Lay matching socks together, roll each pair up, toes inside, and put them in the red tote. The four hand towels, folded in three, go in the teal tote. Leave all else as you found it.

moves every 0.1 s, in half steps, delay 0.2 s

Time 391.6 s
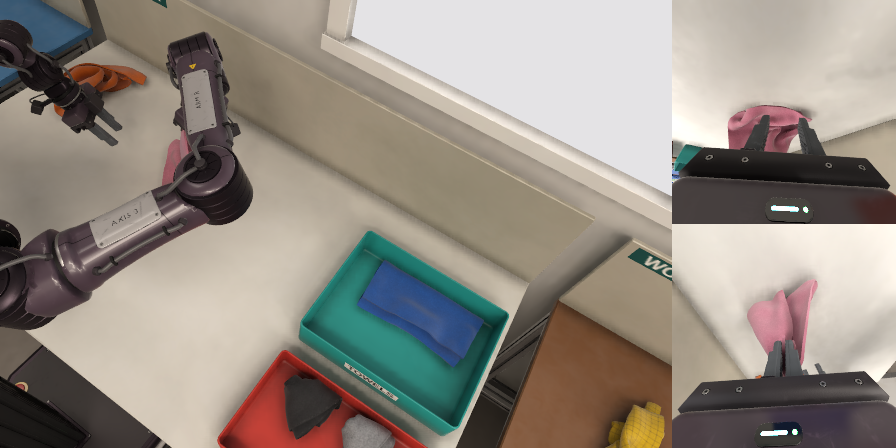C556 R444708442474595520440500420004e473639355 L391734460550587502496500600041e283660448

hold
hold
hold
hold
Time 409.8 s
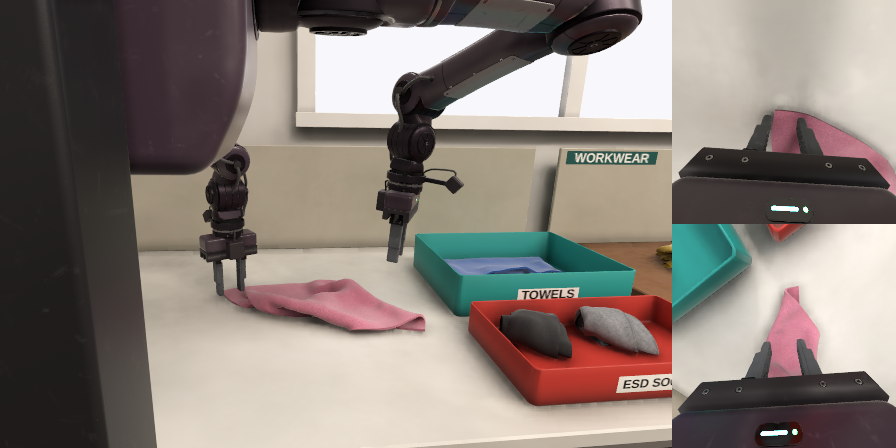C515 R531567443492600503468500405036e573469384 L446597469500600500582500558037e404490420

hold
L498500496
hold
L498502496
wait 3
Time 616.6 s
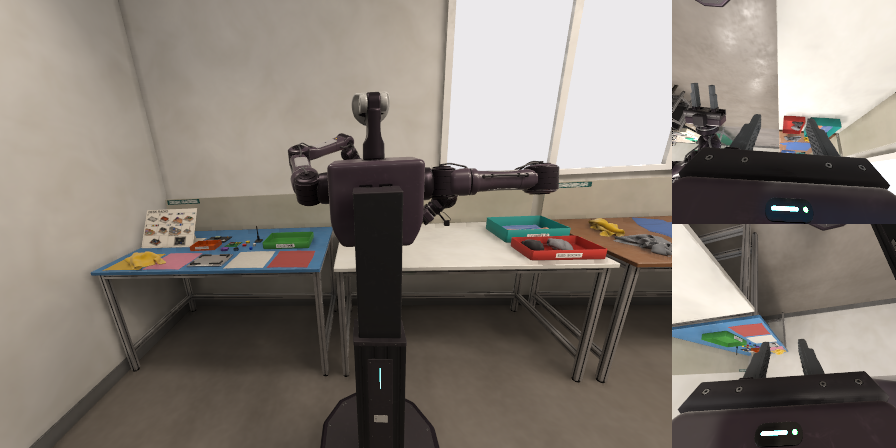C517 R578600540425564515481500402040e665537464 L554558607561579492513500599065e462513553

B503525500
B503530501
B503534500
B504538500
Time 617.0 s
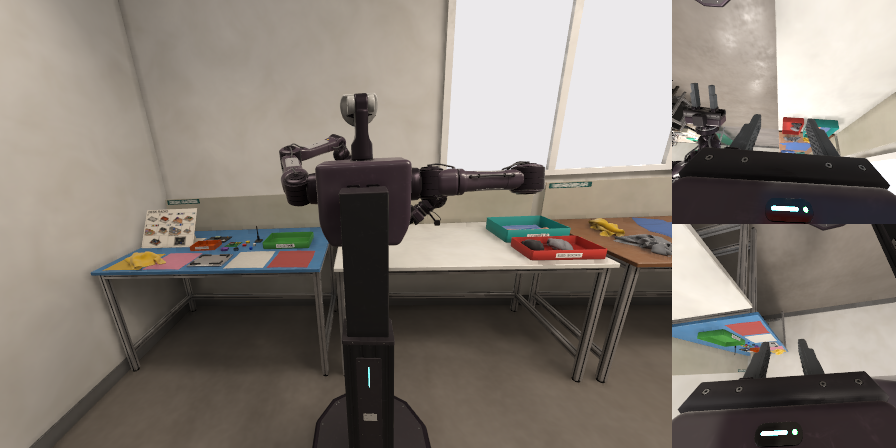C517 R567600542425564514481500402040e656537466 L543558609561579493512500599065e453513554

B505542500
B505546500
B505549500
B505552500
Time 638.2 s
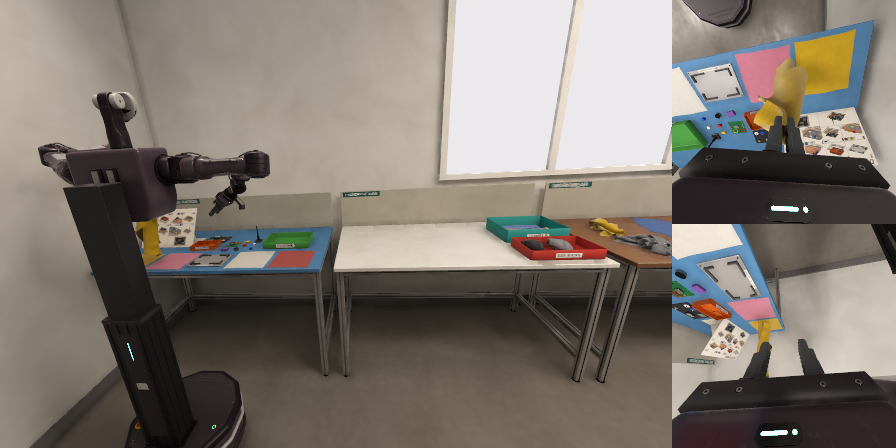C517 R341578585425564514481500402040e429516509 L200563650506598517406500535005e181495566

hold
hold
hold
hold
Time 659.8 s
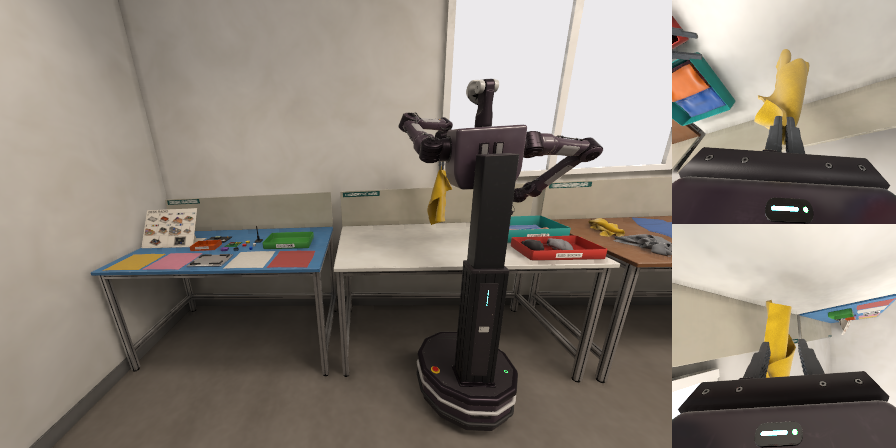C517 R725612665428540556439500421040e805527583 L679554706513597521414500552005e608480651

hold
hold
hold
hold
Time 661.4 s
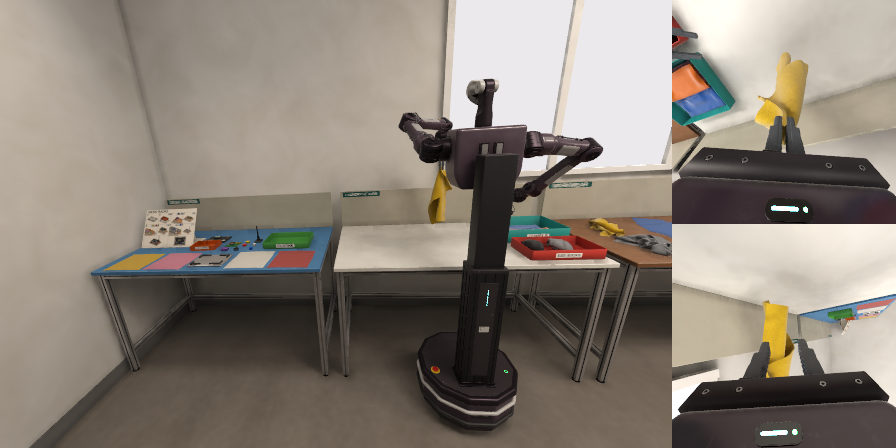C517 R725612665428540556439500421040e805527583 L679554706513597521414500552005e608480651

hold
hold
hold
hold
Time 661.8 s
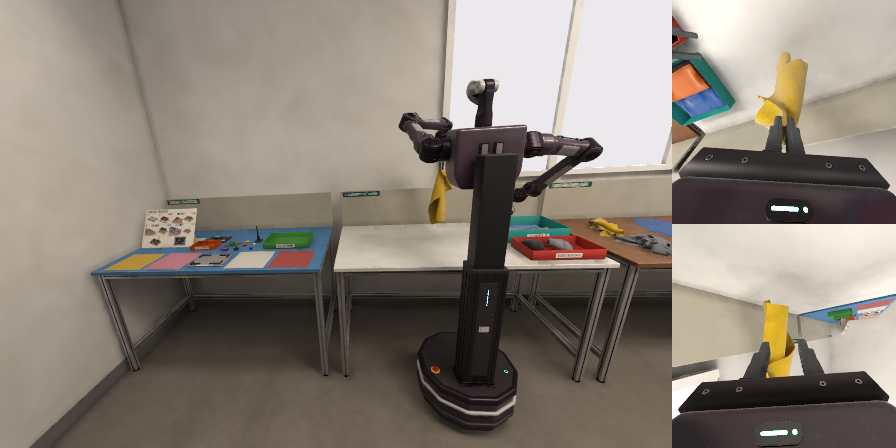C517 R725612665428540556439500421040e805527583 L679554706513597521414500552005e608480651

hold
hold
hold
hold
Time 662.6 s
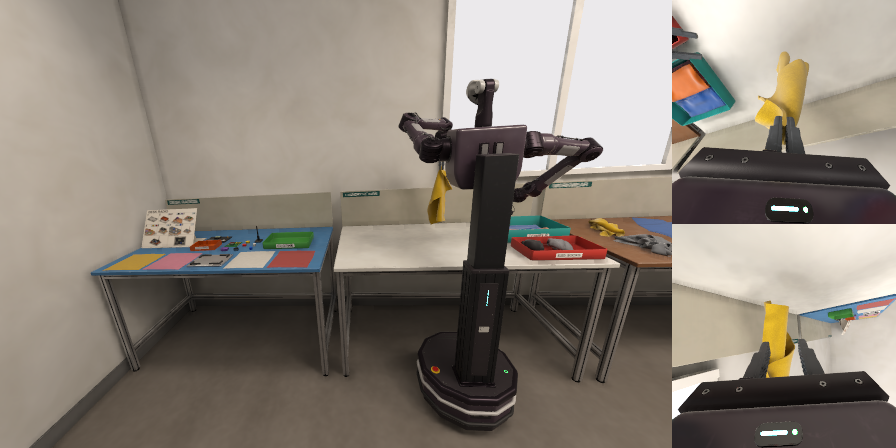C517 R725612665428540556439500421040e805527583 L679554706513597521414500552005e608480651

hold
hold
hold
hold
hold
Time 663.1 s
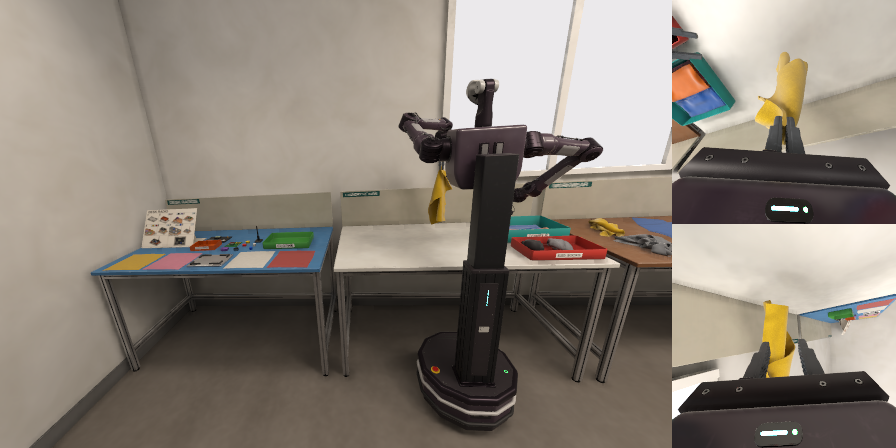C517 R725612665428540556439500421040e805527583 L679554706513597521414500552005e608480651

hold
hold
hold
hold
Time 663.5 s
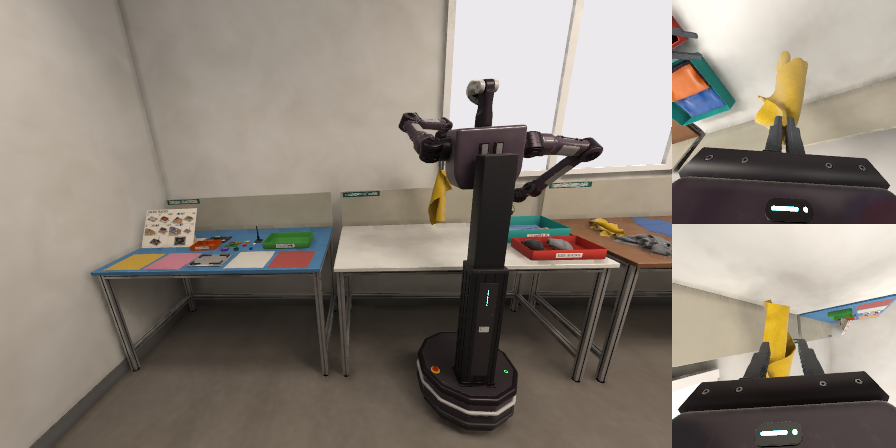C517 R725612665428540556439500421040e805527583 L679554706513597521414500552005e608480651

hold
hold
hold
hold
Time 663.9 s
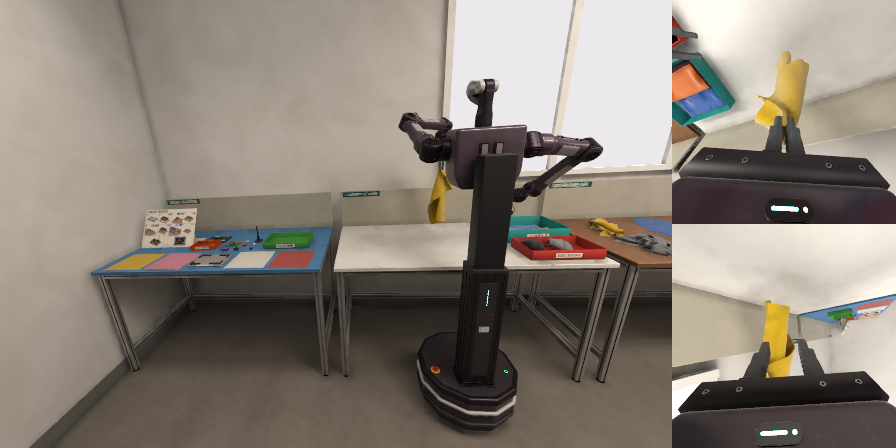C517 R725612665428540556439500421040e805527583 L679554706513597521414500552005e608480651

hold
R498496499500500500492
R497490511500496500500
R496482524502490501500
R493474541503484503500
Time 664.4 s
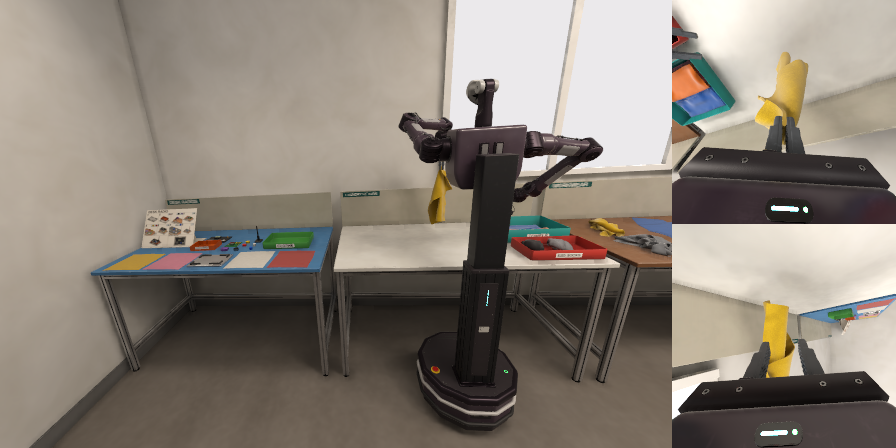C517 R725612665428540556439500421040e805527583 L679554706513597521414500552005e608480651

R492468552504480505500
R491462558504478505500
R491462557503480503500
R488462555502480506500
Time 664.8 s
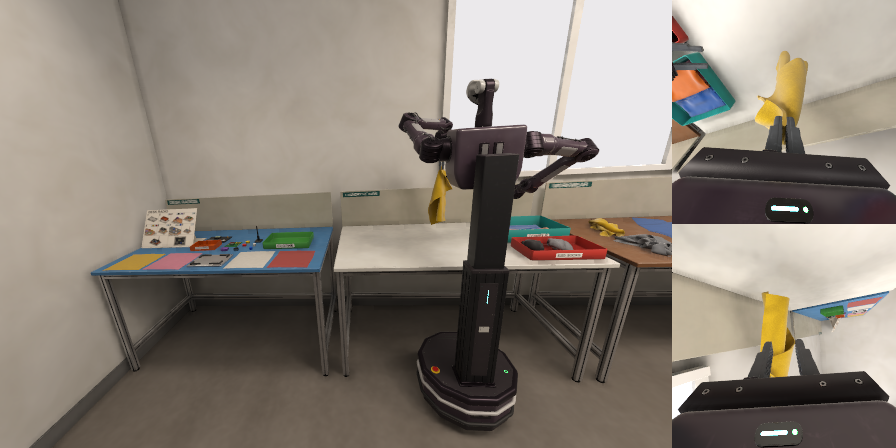C517 R724606673421537548448500415032e804527588 L679554706513597521414500552005e608480651

R488462553502480506500
R486464554504480505500
R484464554504480507500
R482464555502480508500
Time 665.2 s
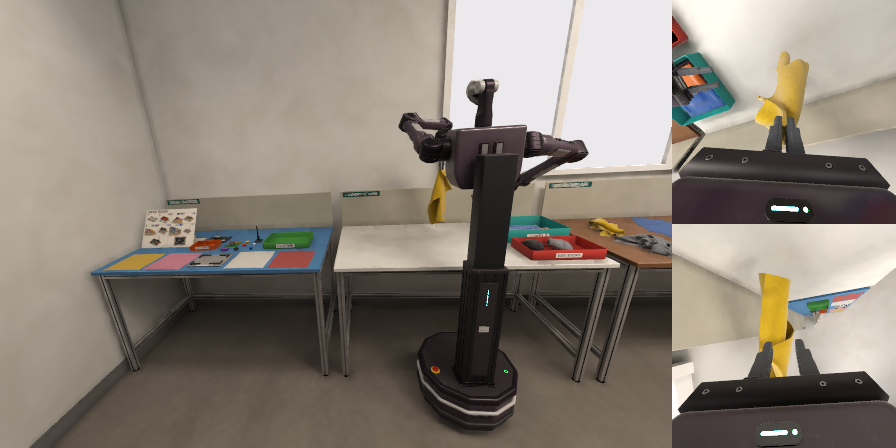C517 R722599686413533536462499408032e801529598 L679554706513597521414500552005e608480651

R482462555502482506500
R485470542501486504500
R489478528503490503500
R493486512
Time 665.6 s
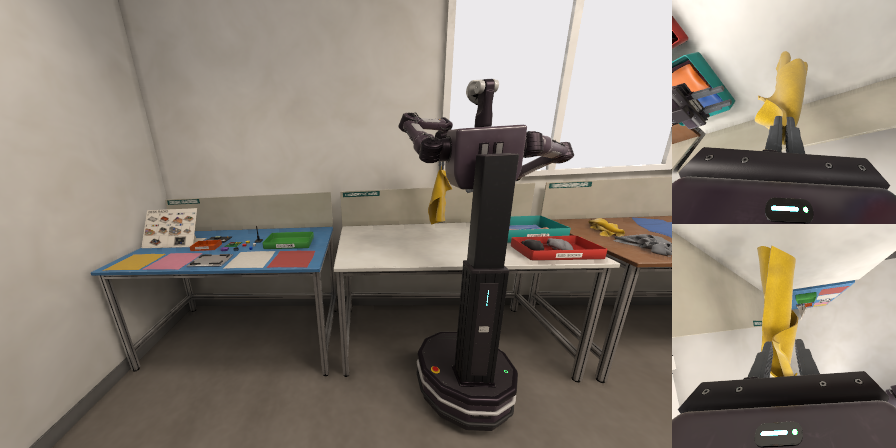C517 R719591699407528523476499403032e796530611 L679554706513597521414500552005e608480651

hold
R499498496500500500500
hold
hold
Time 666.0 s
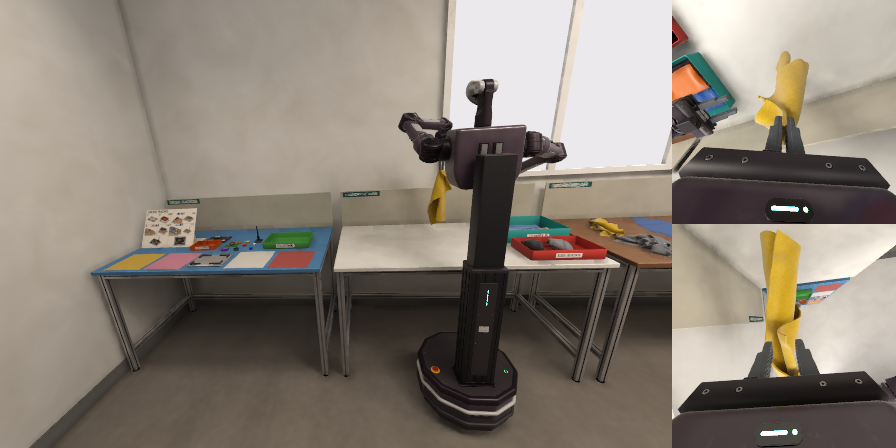C517 R717588703405526518481500402032e793531616 L679554706513597521414500552005e608480651

hold
hold
hold
hold
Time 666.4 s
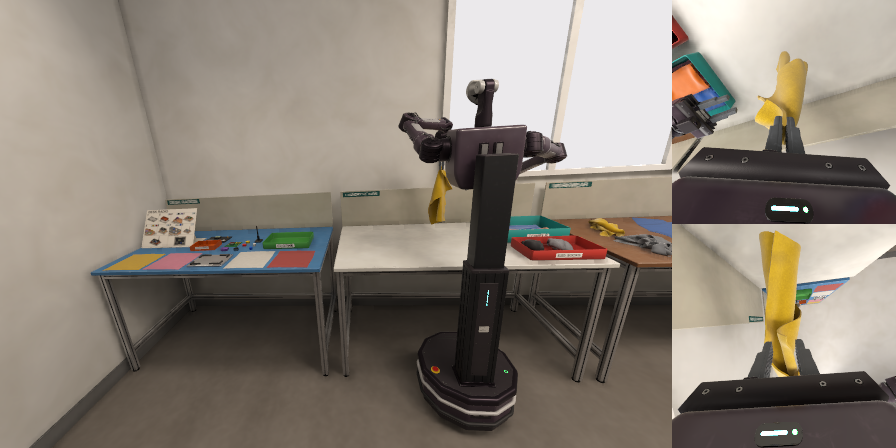C517 R718588703405526518481500402032e793531616 L679554706513597521414500552005e608480651

hold
hold
hold
hold
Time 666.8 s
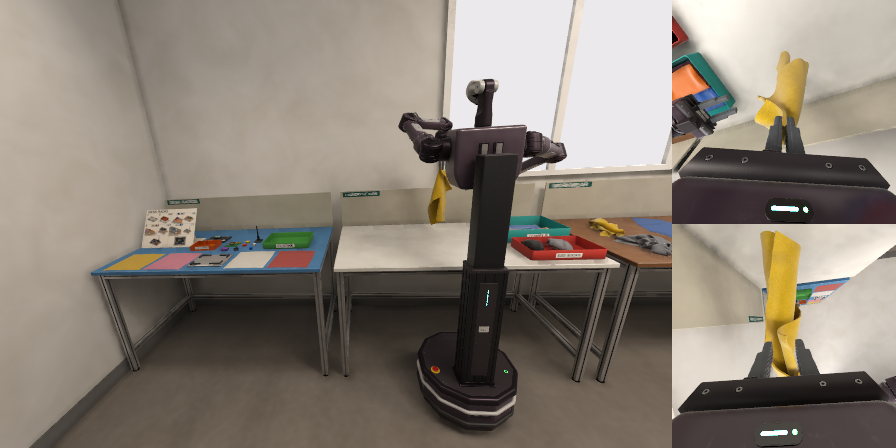C517 R718588703405526518481500402032e793531616 L679554706513597521414500552005e608480651

hold
hold
hold
hold
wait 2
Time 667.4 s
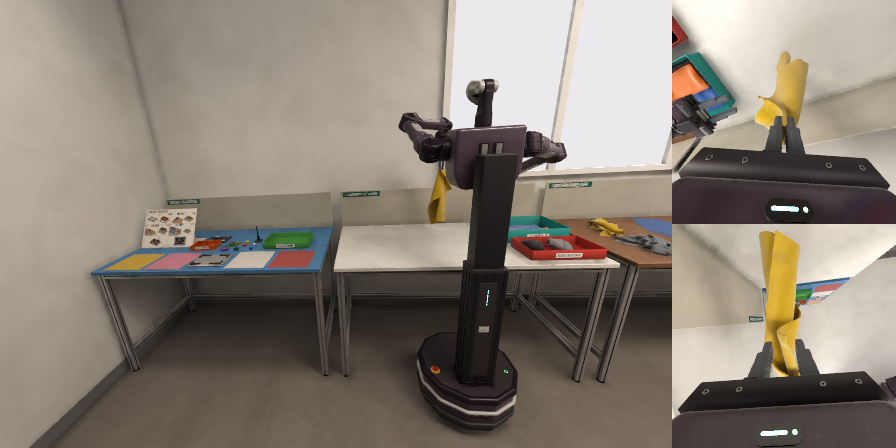C517 R718588703405526518481500402032e793531616 L679554706513597521414500552005e608480651

R488494495500504500504e500496500
R478490494500510500500e505496495
R469486494500516500500
R462484492500520500500
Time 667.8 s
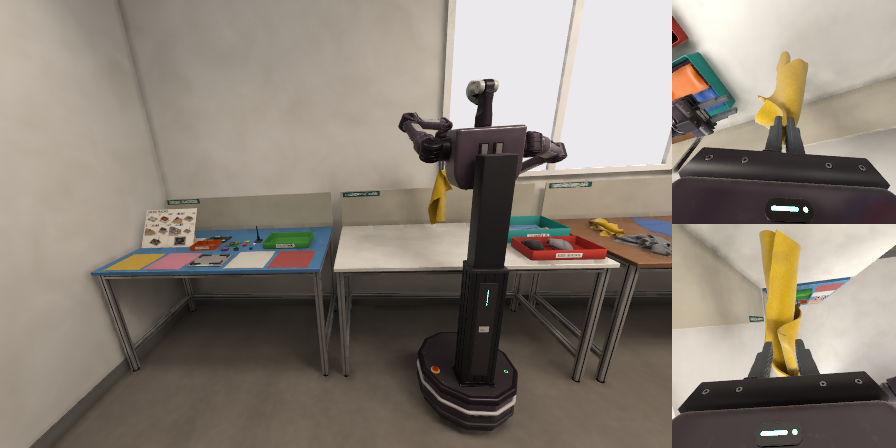C517 R717588703405526519480500402032e793530616 L679554706513597521414500552005e608480651

R461484494499522498500
R462486498501522498500
R465492501500520500500
R466496505500518500500
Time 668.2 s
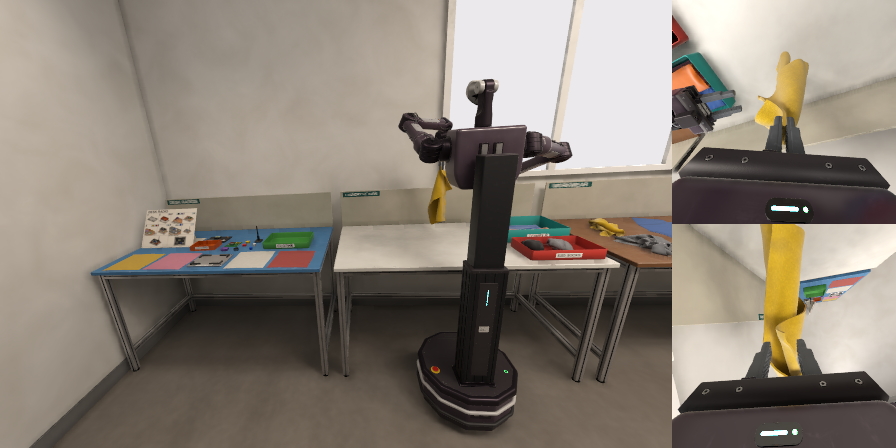C517 R710585702409526533466500406036e796530611 L679554706513597521414500552005e608480651

R467498507500512500500
R469500507500506500500
R469502509500504500500
R470504513502504499500
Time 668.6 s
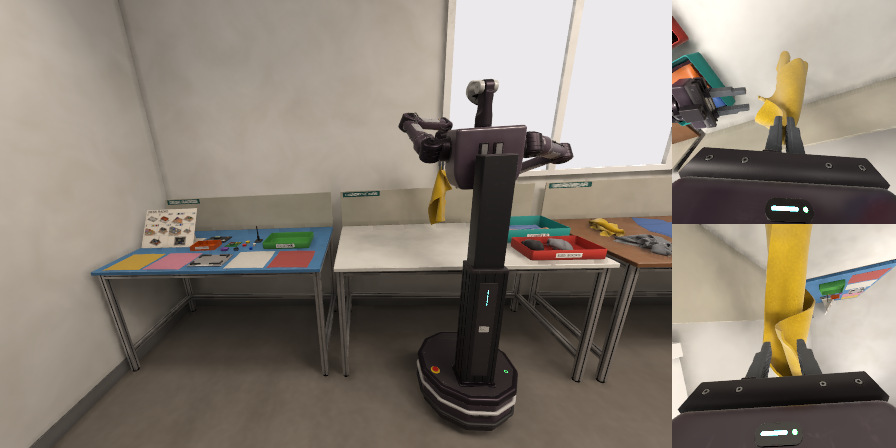C517 R703584704414526544454500411036e796532610 L679554706513597521414500552005e608480651

R473508514502504499500
R475510515500504500500
R479510514
R487506512500502500500
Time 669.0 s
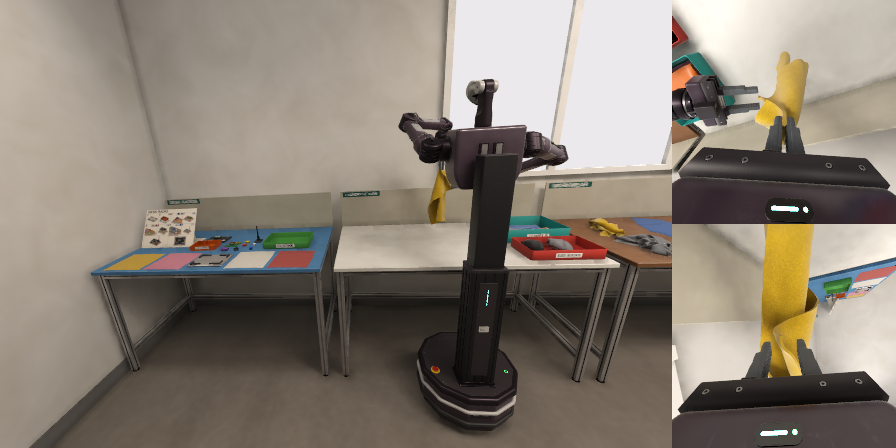C517 R697586707416526547452500412036e793534614 L679554706513597521414500552005e608480651

R491502507 L497498497
hold
hold
hold
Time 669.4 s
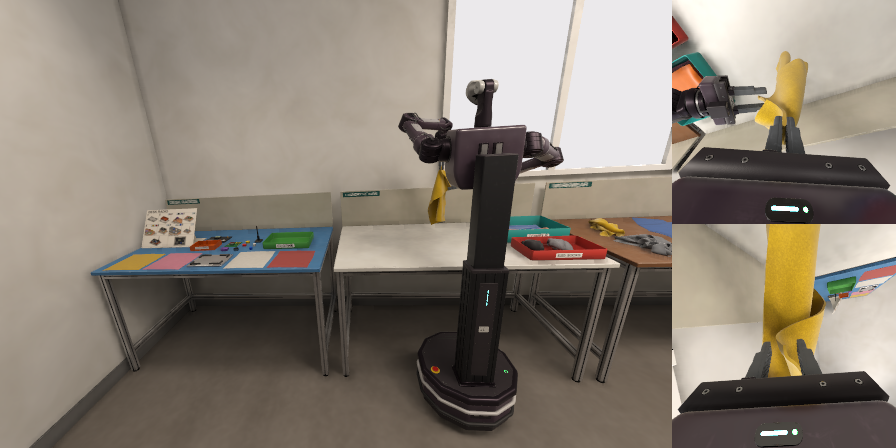C517 R694587710416526548450500413036e791536617 L679554706513597521414500552005e608480651

R499498496500500500464
hold
hold
hold
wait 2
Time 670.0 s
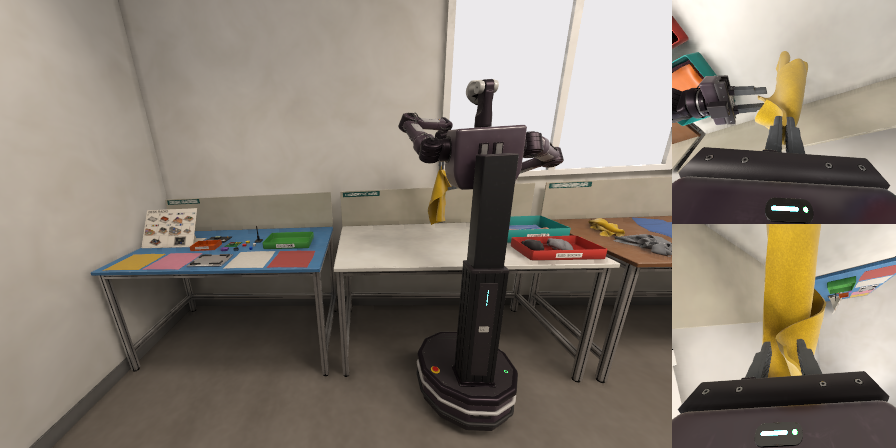C517 R694587710416526548450500413036e791536617 L679554706513597521414500552005e608480651

hold
hold
hold
hold
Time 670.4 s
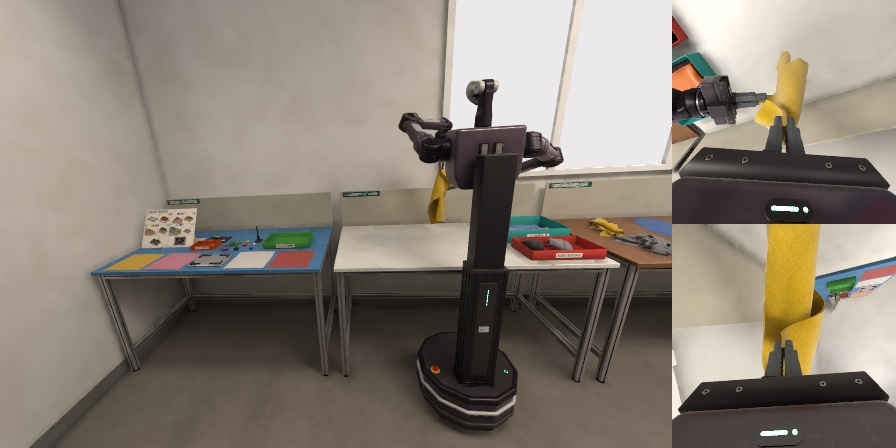C517 R694587710416526548450500413003e791536617 L679554706513597521414500552005e608480651

hold
hold
hold
hold
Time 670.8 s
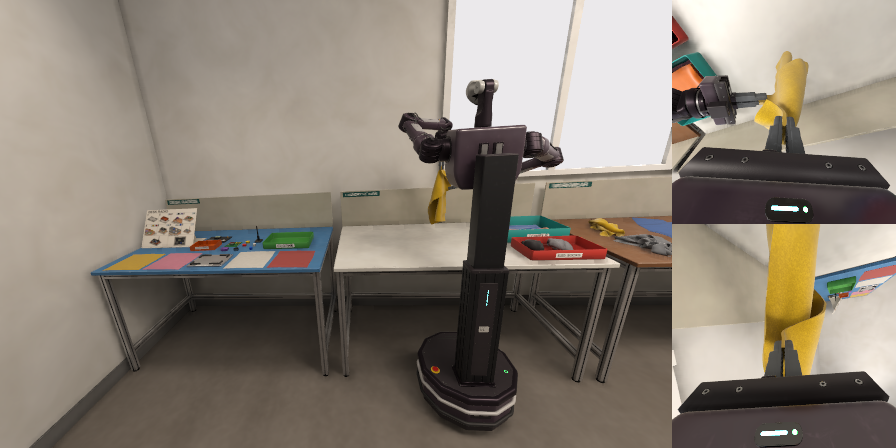C517 R694587710416526548450500413003e791536617 L679554706513597521414500552005e608480651

hold
hold
hold
hold
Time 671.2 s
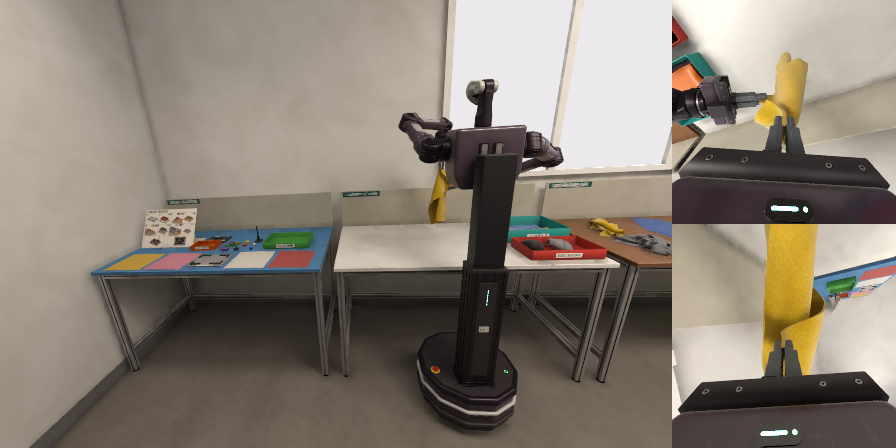C517 R694587710416526548450500413003e791536617 L679554706513597521414500552005e608480651

hold
hold
hold
hold
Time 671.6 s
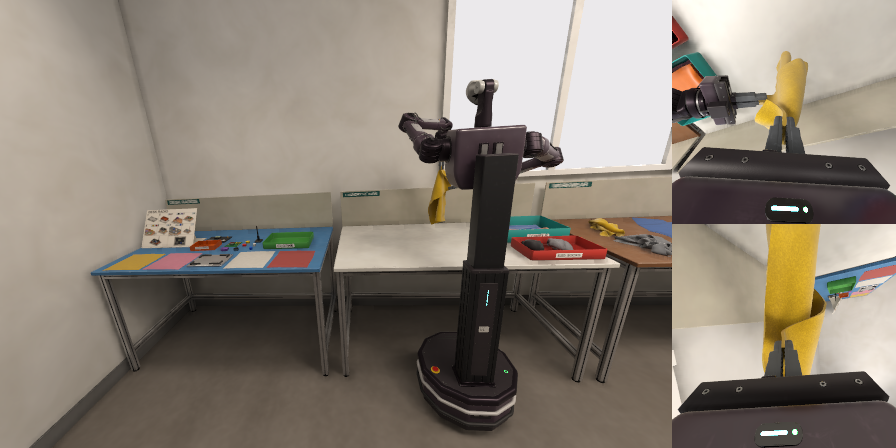C517 R694587710416526548450500413003e791536617 L679554706513597521414500552005e608480651

R503492497500502492500 L497500497502500499500
R511484495498504484500e507470502 L496502499502498499500
R518478491495506476500 L496506499503494497500
R524474489496506470500 L496508499505494496500
R524472489495506468500 L496508499505494496500
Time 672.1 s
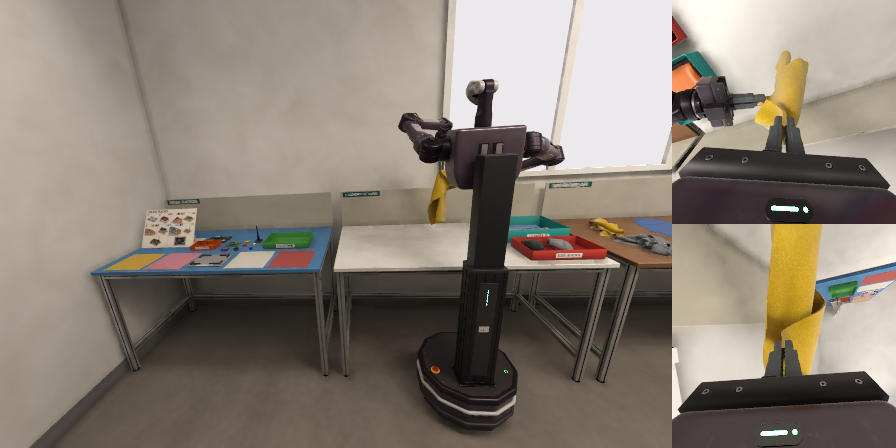C517 R695586709418531549449502414003e792533617 L679554707512597521414500551005e608480651

R523470492495506468500 L496506501505492496500
R523472494495506466500 L496506501505494496500
R522474496497506466500 L496506501506494498500
R518474497501504466500 L496508501506492500500
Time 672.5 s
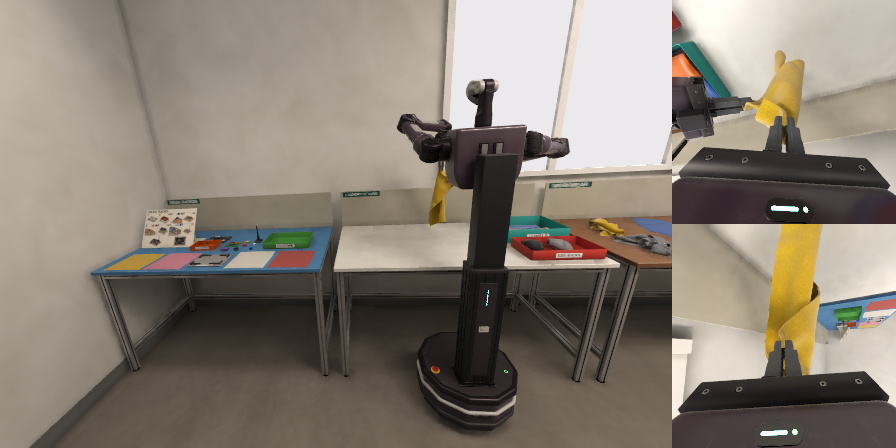C517 R701580708430550551446511416003e795524614 L679556707513596526411500546005e605481651

R515472496505500467500 L496508501507490502500
R515472496507500467500e488466518 L496506501507490502500
R518474497509500466500e488464518 L498504501509492504500
R516476498507500467500 L498506501509492504500
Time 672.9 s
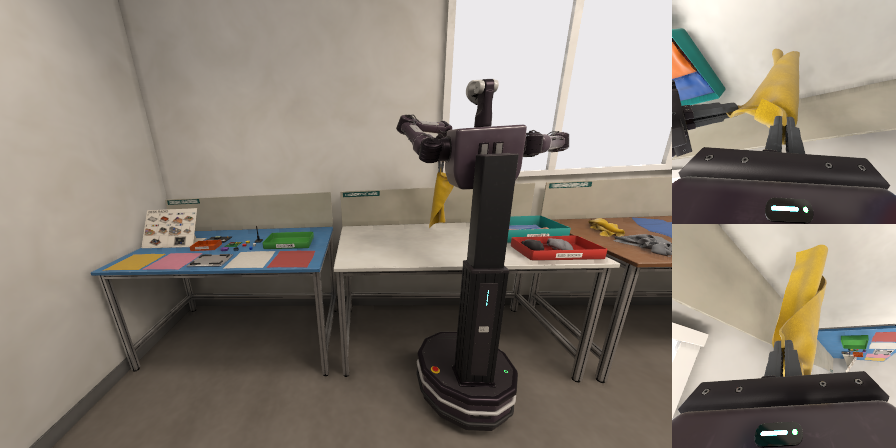C517 R706574707448566554449527418003e794514616 L679559708511594531408497540005e606482652

R514476498508502469500 L497506503507490504500
R514476498507502467500 L495506504507490504500
R514476498507500467500 L497504503509490504500
R512476499507500467500 L499506502509490504500
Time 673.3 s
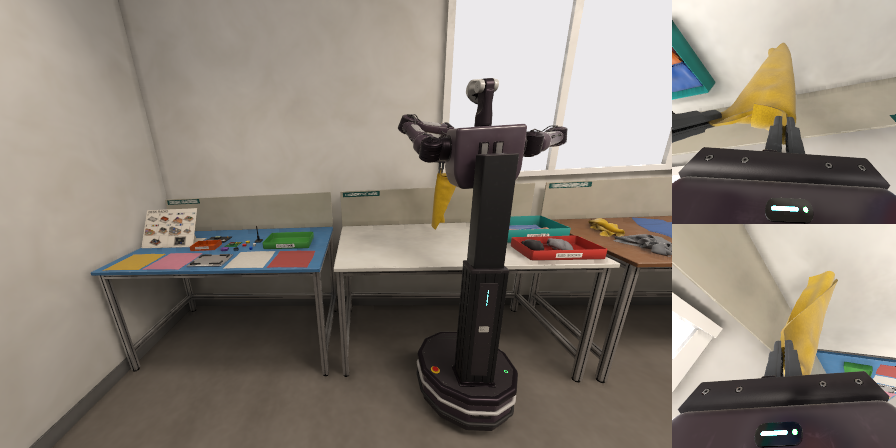C517 R710569707464573558456542420003e792509619 L679560709507593537406493534005e608482652

R510478497508500469500 L499504502507490502500
R508480498507500473500 L497502503505492503500
R505486496505502480500 L496502501505494503500
R503492497
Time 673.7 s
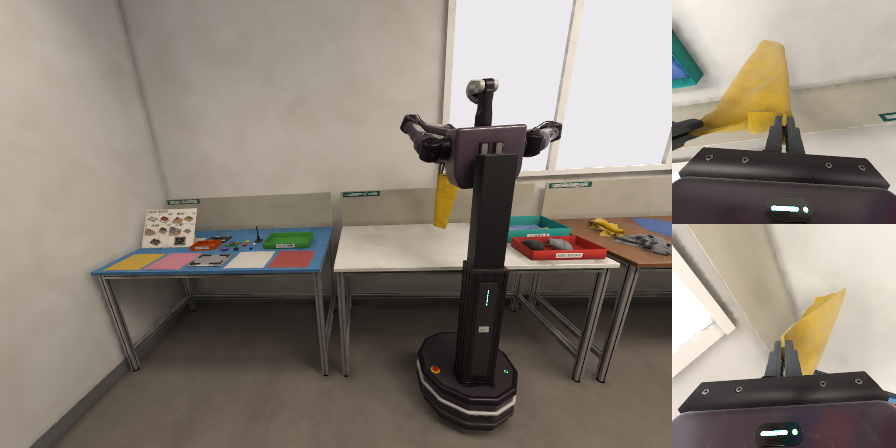C517 R713565707482576562468556423003e788503623 L679561710502591542404489527005e611482653

R499496498501500496500
Re496494501
hold
hold
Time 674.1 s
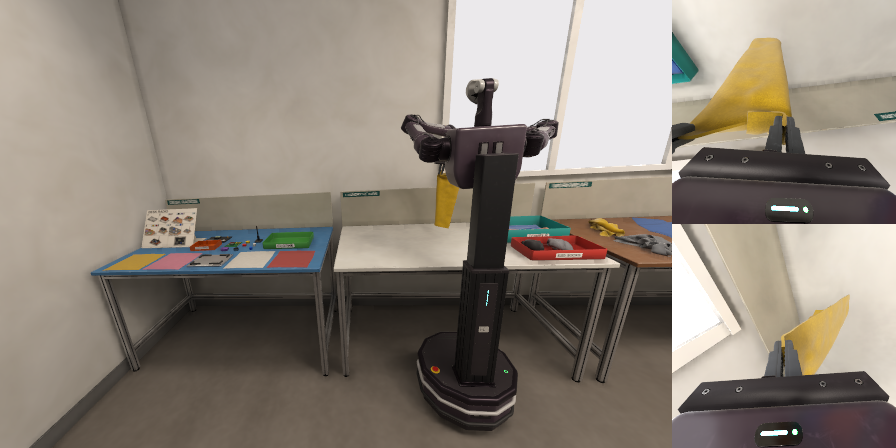C517 R714563708489576564473560424003e785501626 L679562711500590544404488525005e612482653

hold
hold
hold
hold
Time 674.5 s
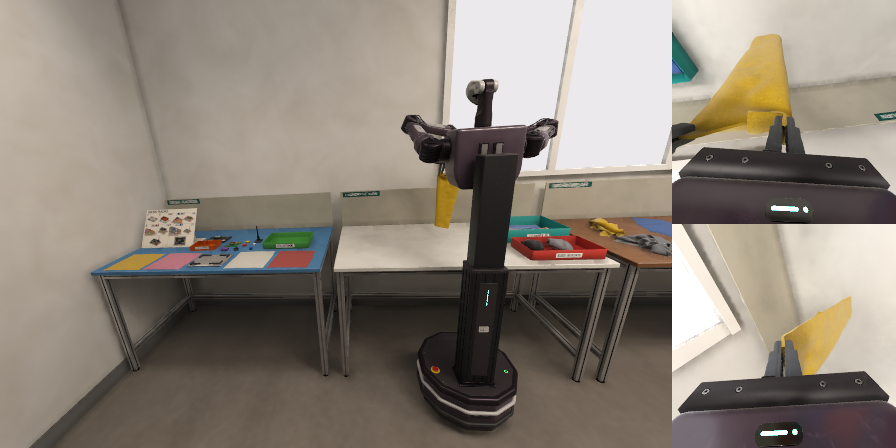C517 R714563708489576564474560424003e785500626 L679562711500590544404488525005e612482653

hold
hold
hold
hold
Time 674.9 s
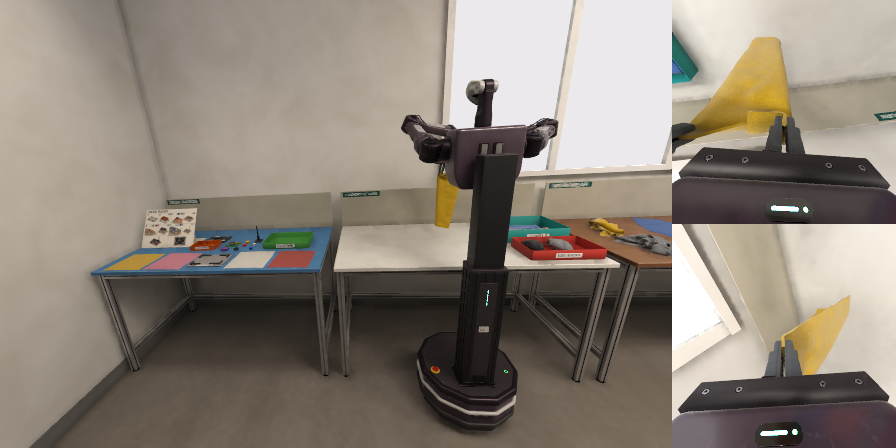C517 R714563708489576564474560424003e785500626 L679562711500590544404488525005e612483653

hold
hold
hold
hold
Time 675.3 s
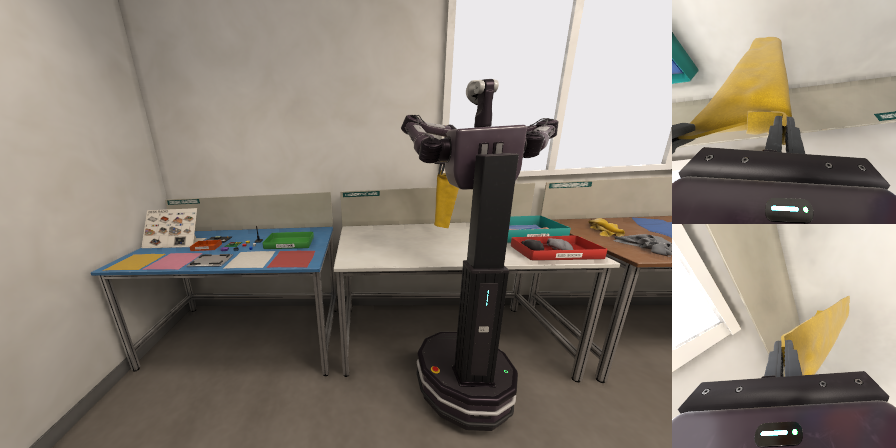C517 R714563708489576564474560424003e785500626 L679562711500590544404488525005e612483653

hold
hold
hold
hold
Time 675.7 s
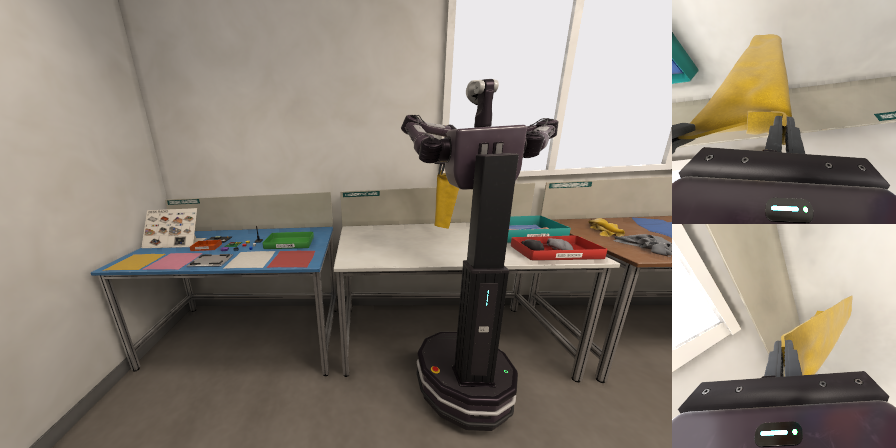C517 R714563708489576564474560424003e785500626 L679562711500590544404488525005e612483653

hold
hold
hold
hold
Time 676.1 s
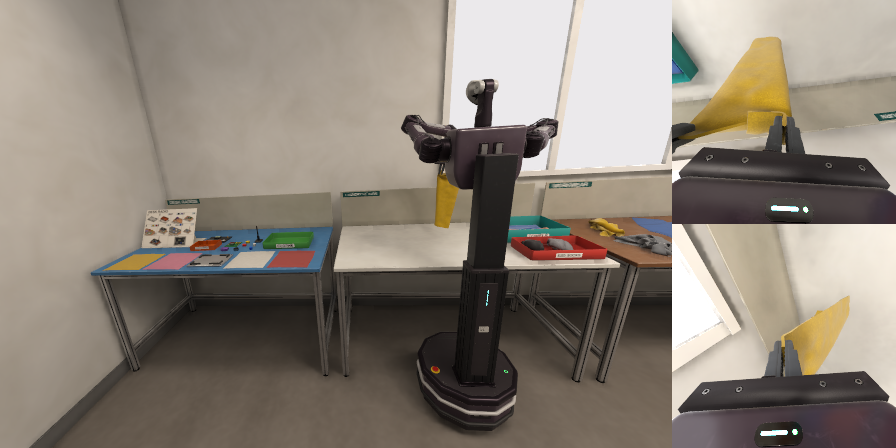C517 R714563708489576564474560424003e785500626 L679562711500590544404488525005e612483653

hold
hold
hold
hold
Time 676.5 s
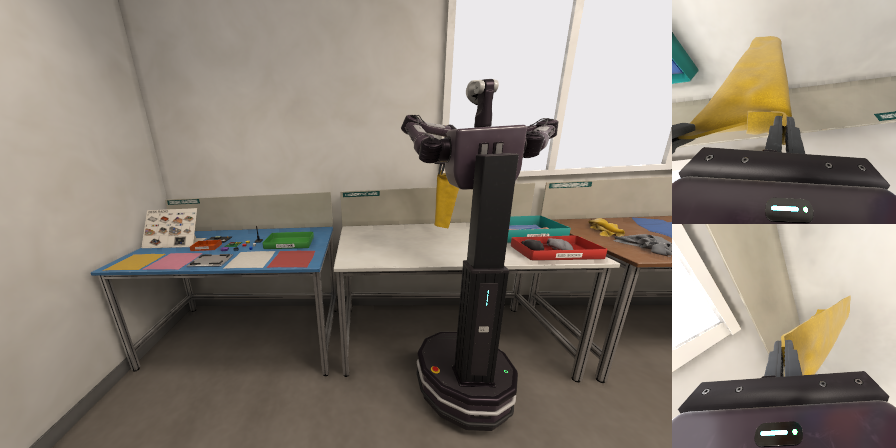C517 R714563708489576564474560424003e785500626 L679562711500590544404488525005e612483653

hold
hold
R502502514 L496502516502500501500
R503506532502500501500 L498506532
R506512544 L500512544504500501500e521512507
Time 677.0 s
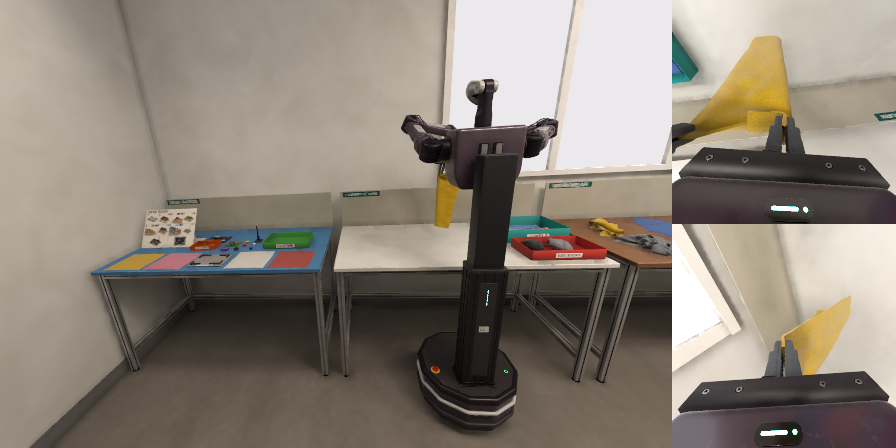C517 R714563708489576564474560424003e785500626 L679562711500590544404488525005e612483653

R507518546502502501500 L498518546506500500500e521514509
R503522534504502501500 L498522536506500500500e515518508
R502524516 L495526518506500500500e508518508
R499528490502500501500 L493528491
